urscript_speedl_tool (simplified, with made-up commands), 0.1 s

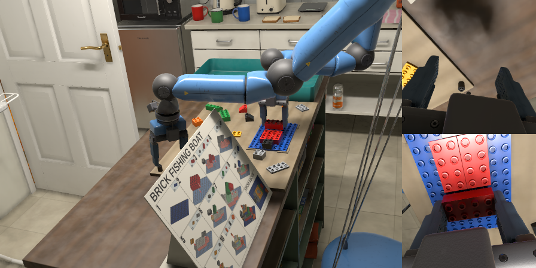R 173 735 1437, 0 100 -1, -93 0 37, 63. L -170 685 1178, -10 100 1, -91 -9 -41, 78. Base. Camera 1657, -5 46 88, 99 11 0

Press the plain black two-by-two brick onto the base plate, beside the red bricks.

right: speedl(in_tool([0.006, 0.002, 0.047, 0.00, 0.00, 0.00]), a=5)
right: rq_move(112)
left: speedl(in_tool([0.000, 0.000, 0.000, 0.00, 0.00, 0.00]), a=5)
left: rq_move(45)
set_base([0.000, 0.000, 0.00])
